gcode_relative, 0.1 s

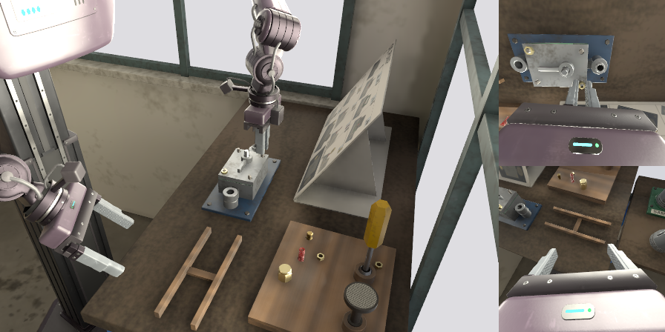R 329 -111 937, 52 44 -73, 64 -77 0, 98. L 339 311 909, -1 0 -100, -19 98 0, 12. Base. Camera 788 -380 1463, -46 66 -60, 82 58 0

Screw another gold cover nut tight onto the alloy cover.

T2 G91 G1 X0.2 Y-0.6 Z-1.4 A0.0 B0.0 C0.0 S8.6
